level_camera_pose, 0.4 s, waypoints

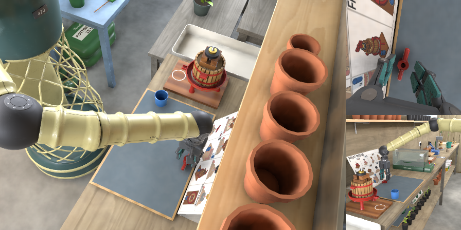R 131 952 426, -1 100 0, -88 -1 48, 50. Base. Camera 1010, 6 84 53, 100 -8 0
R533738356499600500412499548050 B500500500

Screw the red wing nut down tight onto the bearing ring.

R533745357499600500412499547050
